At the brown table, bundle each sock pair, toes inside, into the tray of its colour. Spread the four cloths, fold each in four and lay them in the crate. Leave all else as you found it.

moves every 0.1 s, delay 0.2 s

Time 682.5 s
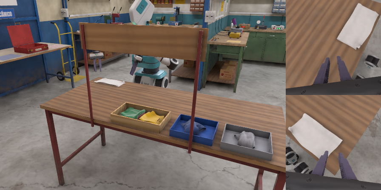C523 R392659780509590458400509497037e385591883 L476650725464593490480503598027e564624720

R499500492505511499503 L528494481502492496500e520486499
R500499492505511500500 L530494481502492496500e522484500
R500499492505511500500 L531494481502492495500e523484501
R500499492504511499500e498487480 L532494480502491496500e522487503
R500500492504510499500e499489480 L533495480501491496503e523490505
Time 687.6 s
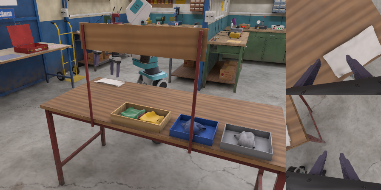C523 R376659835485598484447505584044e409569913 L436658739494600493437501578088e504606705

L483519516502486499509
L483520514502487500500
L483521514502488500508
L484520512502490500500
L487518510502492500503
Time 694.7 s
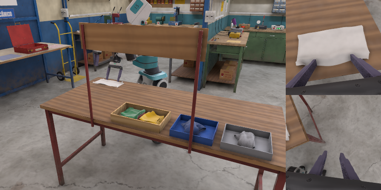C523 R376658835485598484447506584044e409569914 L426678766477587456412500547118e474608729

hold
L500502500
L499502498
L498502496
L498502495
L498502495
L498502495
L498502495
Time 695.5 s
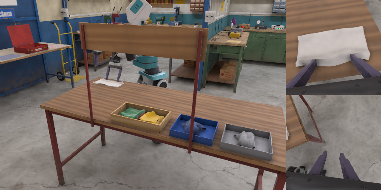C523 R376659835485598484447506584044e409569914 L426678765477587456412500547118e475608728

L498502495
L497502495
L497503495
L498503495
hold
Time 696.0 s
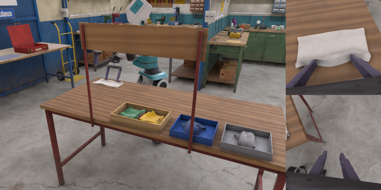C523 R376658835485598484447506584044e409569914 L425678762477587456412500547118e476608727

hold
hold
L500500500
L500498499
L500496499500501500497
L500492500
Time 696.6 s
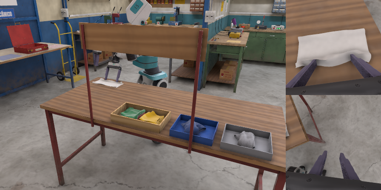C523 R376659835485598484447506584044e409569914 L424677762477587456412500547118e476607727

L500488500501501500490
L499485499503500499494
L498484498505500498495
L496486497505500498500
L495488496504500498492
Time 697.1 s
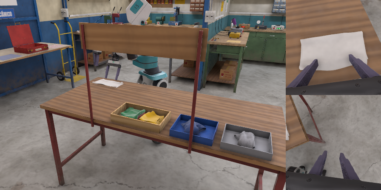C523 R376658835485598484447506584044e409569914 L424671761477588459412500548108e477605725

L495491496503500498500
L497494497502500499500
L499497498
hold
hold
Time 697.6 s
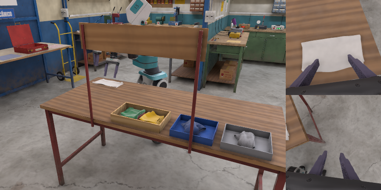C523 R376659835485598484447506584044e409569914 L422666759480591464412499548100e479602722

L496501501501500499496
L491501502502500499487
L485501504502500499500
L481501505503500498475
L477501505504501498500
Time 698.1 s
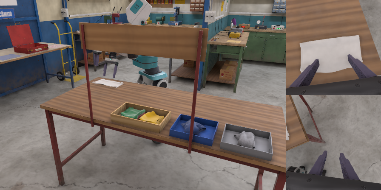C523 R376659835485598484447506584044e409569914 L419666760481592466412500548092e478602723

L475501505505501498488
L474502505505500497500e489496514
L474502504505500497491e488497516
L474503503504501497500
L475506502503501497493
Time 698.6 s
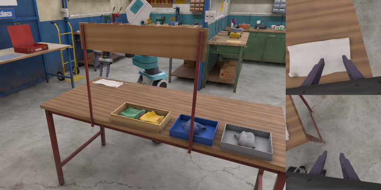C523 R376659835485598484447505584044e409569914 L406667763487596474412501548055e472602730

L478508502502501497500
L481508501502501497497
L486507500501500497500
L490505500
L495502500500500500500
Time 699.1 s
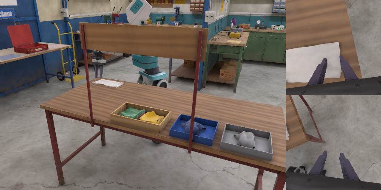C523 R376659835485598484447505584044e409569914 L394671764494598479413505550044e465603742

hold
hold
L499502500
L499504500500501500500
L500506499500502500500
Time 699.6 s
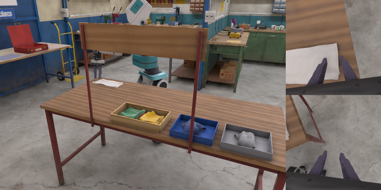C523 R376659835485598484447506584044e409569914 L392672764495598479413506549044e464603746

L500508498500502501500
L500509499500502501500
L499509500
L499507500500501500500
L500505500
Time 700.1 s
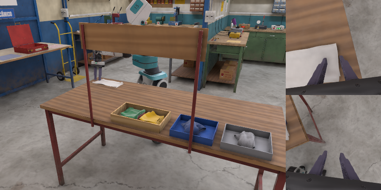C523 R376659835485598484447506584044e409569914 L392676763493598480415505552044e464605746

L500502500500501500500
hold
L500500500
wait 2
L500501500
L500503500
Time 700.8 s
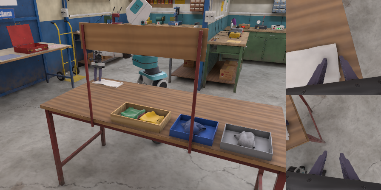C523 R376659835485598484447506584044e409569914 L392677763493598480416505553044e464606746

L500504500
L500503500
L500503500
L500504500500500500493
L501503499
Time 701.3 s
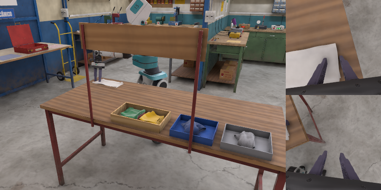C523 R376658835485598484447506584044e409569914 L392678763493598480415505553044e464607746

L503503499500500500486
L504503498
L504503497500500499487
L503503497
L504503497500500500490
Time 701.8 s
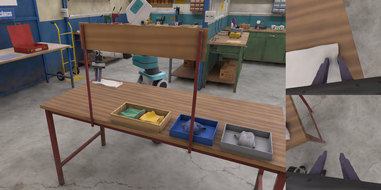C523 R376658835485598484447506584044e409569914 L393678763492598480416504553024e465607744

L504504497500500500490
L504504498500500499493
L504504497500499499500
L504505497
hold
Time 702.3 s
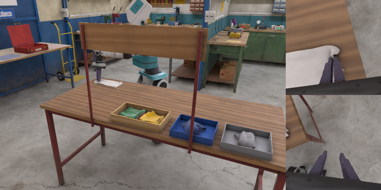C523 R376658835485598484447506584044e409569914 L394678762492598480416505554006e466607742

L503504498
L502504499500500499509
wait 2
L501504499500500499490
L501504499500500499509
hold
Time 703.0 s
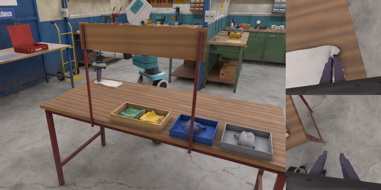C523 R376659835485598484447506584044e409569914 L394678761492598480415504553006e467607741

L502504499500500500500
hold
L500500500
hold
hold
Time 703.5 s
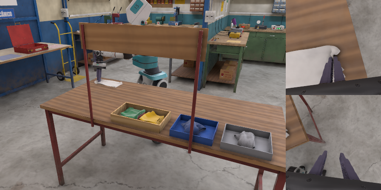C523 R376658835485598484447506584044e409569914 L395678761492598480415504553005e467608741

hold
hold
L500501500500500500495
hold
hold
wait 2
